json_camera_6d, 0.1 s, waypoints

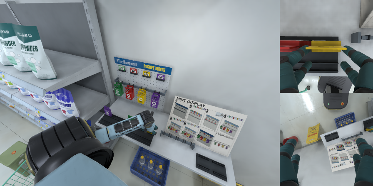R 348 116 126, 0 76 64, -70 -46 54, 112, tips 19 -66 131, 19 66 131, -19 66 131, -19 -66 131. L 64 259 741, 13 55 82, 91 27 -32, 61, tips 19 39 131, 19 -39 131, -19 -39 131, -19 38 131. Base. Head 45 40. Camera 762, 0 -77 -64
{"right": {"position": [0.348, 0.116, 0.126], "rotation": [-0.709, 0.454, -0.539, -0.705, -0.457, 0.543], "gripper": 0.112, "thumb": [0.019, -0.066, 0.131], "index": [0.019, 0.066, 0.131], "middle": [-0.019, 0.066, 0.131], "ring": [-0.019, -0.066, 0.131]}, "left": {"position": [0.064, 0.259, 0.741], "rotation": [0.404, -0.787, 0.467, 0.906, 0.274, -0.322], "gripper": 0.061, "thumb": [0.019, 0.039, 0.131], "index": [0.019, -0.039, 0.131], "middle": [-0.019, -0.039, 0.131], "ring": [-0.019, 0.038, 0.131]}, "base": [0.000, 0.000, 0.000], "head": [0.786, 0.697]}

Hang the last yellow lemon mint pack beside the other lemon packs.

{"right": {"position": [0.348, 0.116, 0.126], "rotation": [-0.709, 0.455, -0.538, -0.705, -0.457, 0.543], "gripper": 0.112, "thumb": [0.019, -0.066, 0.131], "index": [0.019, 0.066, 0.131], "middle": [-0.019, 0.066, 0.131], "ring": [-0.019, -0.066, 0.131]}, "left": {"position": [0.065, 0.262, 0.745], "rotation": [0.403, -0.790, 0.463, 0.906, 0.273, -0.323], "gripper": 0.061, "thumb": [0.019, 0.040, 0.131], "index": [0.019, -0.038, 0.131], "middle": [-0.019, -0.039, 0.131], "ring": [-0.019, 0.039, 0.131]}, "base": [0.000, -0.001, -0.001], "head": [0.784, 0.697]}
